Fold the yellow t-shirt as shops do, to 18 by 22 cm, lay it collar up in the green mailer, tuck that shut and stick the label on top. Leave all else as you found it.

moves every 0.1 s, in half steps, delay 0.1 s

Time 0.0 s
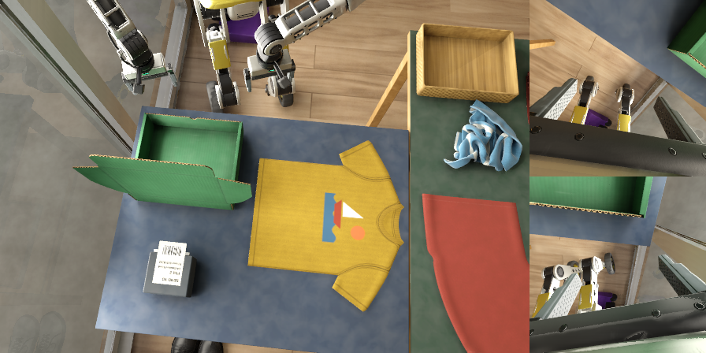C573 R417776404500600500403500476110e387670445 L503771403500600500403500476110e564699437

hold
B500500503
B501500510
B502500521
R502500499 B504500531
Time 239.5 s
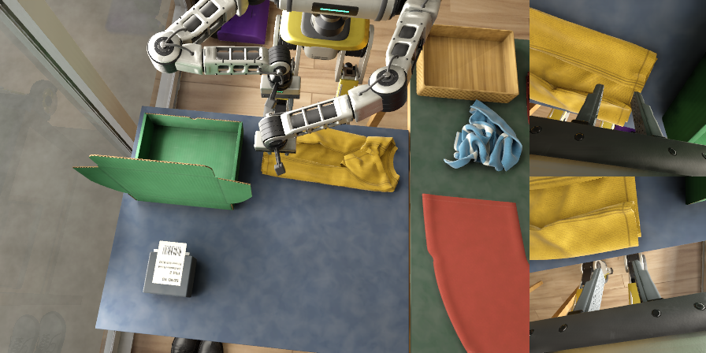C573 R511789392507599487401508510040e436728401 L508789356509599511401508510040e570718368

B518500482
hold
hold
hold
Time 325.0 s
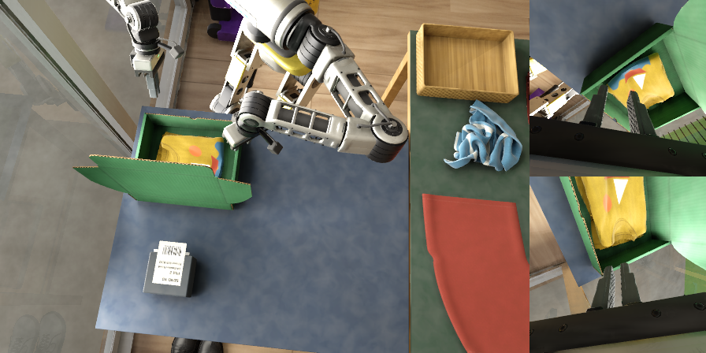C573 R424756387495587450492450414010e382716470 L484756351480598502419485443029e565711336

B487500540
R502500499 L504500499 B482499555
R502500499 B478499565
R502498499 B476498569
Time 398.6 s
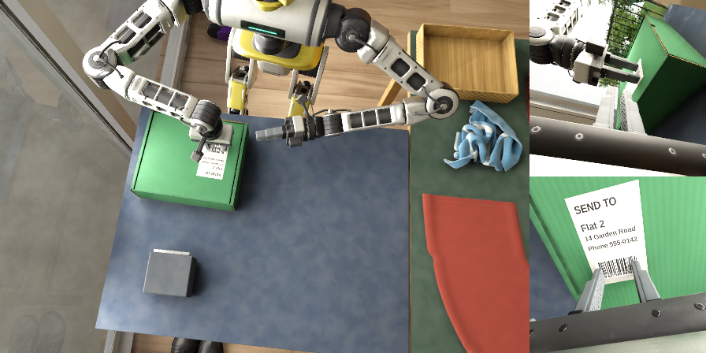C573 R464785359500600501401500515039e399728390 L493772363401502484501600507010e616749380

R499504490
R499504490
hold
R499506496
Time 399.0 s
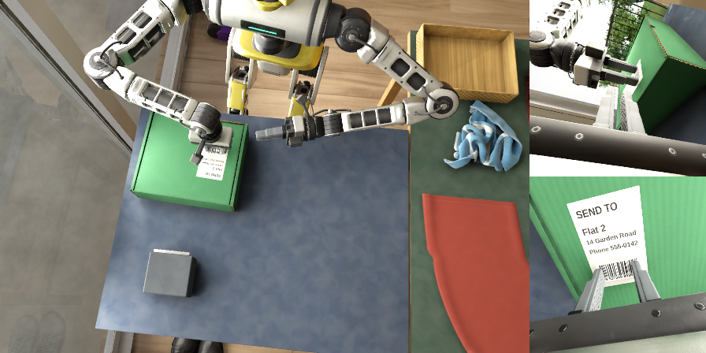C573 R463785357500600501401500515039e399728390 L493772363401502484501600507010e616749380

hold
hold
R499496498 L499498498500500500504
R499484498500500500503 L501496496500500500513
R499468498 L506490492499500498500
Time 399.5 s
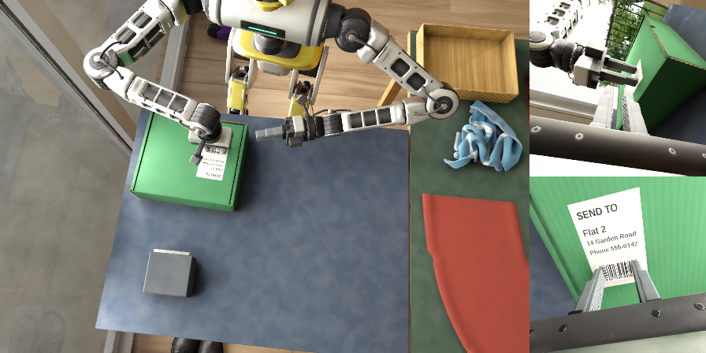C573 R463784357500600501401500515040e399727390 L493772362401502484501600507023e616748379

R498456501497500499510 L509482490500500494514
R496444499496500499500 L511472483497502486500
R493438498494500500508 L511466477497502478515
R490440497492500501500 L513462470497502473500e513452495
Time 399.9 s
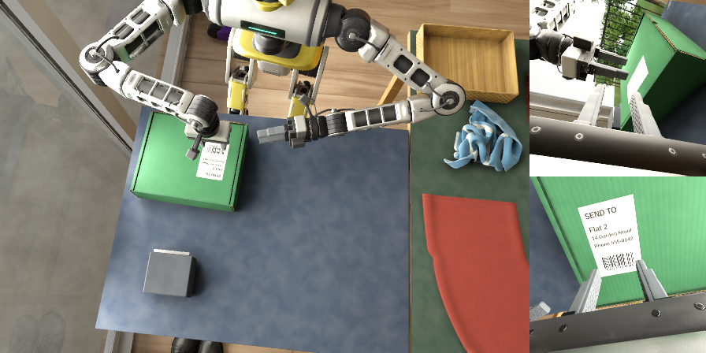C573 R463774357500600499401501515058e399724390 L495767360402509485508599506050e618744380

R487442498492500501507 L515462471497504473510e507444491
R484442497492500501500 L515460469498502475500e506452492
R484440497492500501507 L513462472501502478508
R482438498494500502500 L514462474501502478500
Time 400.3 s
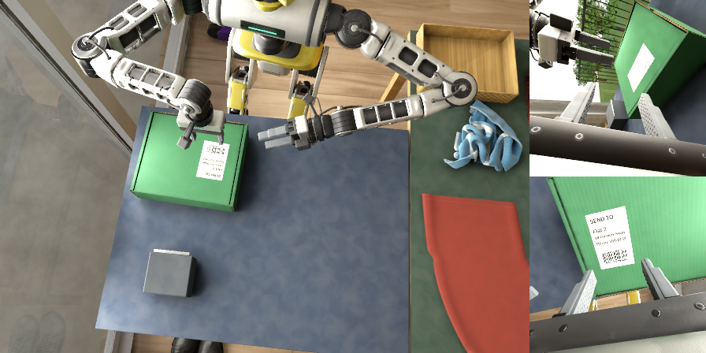C573 R460761356500600492401501515072e397718393 L498759353405528486527596504070e620734379

R480438498494500502505 L514464474501502478507
R480446497494500500500 L513466476502502480500
R482452498496500499503 L512470479503502484503
R485462499496500501500e494476513 L507478485502502489500
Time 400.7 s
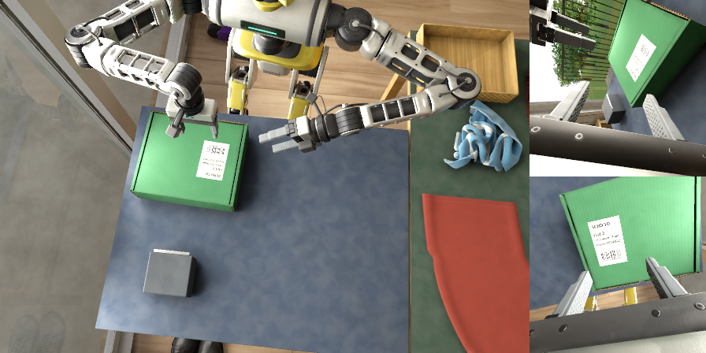C573 R455748356500599488401502514080e394711396 L501751348410543489543590505080e619730377

R489474500 L505484490501500491500
R493486498498500501500 L502490495
R497496499 L501498497499500498500
R500500500 L501500497
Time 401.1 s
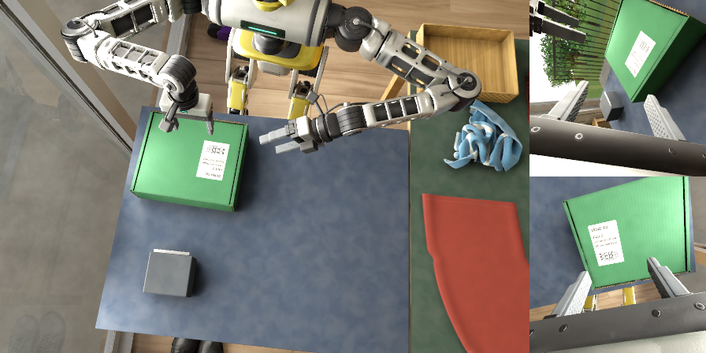C573 R454744356499599486401501514080e394708398 L502748347412547489546588506080e619729376

hold
hold
hold
hold
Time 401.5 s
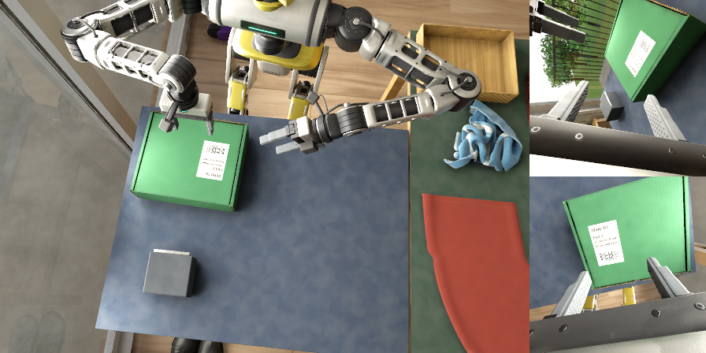C573 R454744356499599486401501514080e394708398 L502748346412547489546588505080e619729376

hold
hold
hold
hold
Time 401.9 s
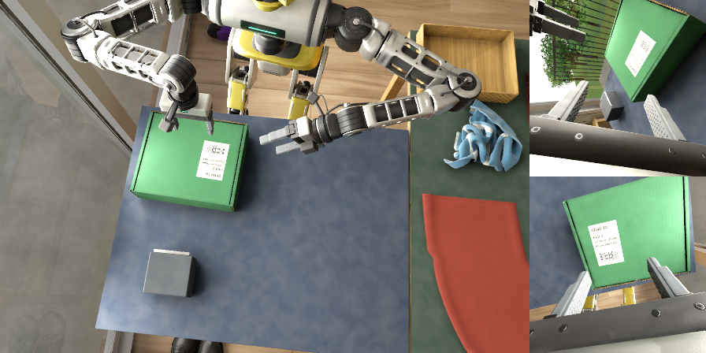C573 R454744356499599486401501514080e394708398 L502748346412547489546588505080e619729376

hold
hold
hold
hold
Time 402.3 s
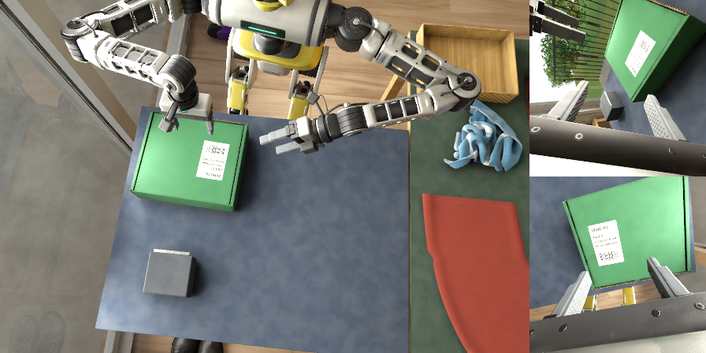C573 R454744356499599486401501514080e394708398 L502748346412547489546588505080e619729376

done
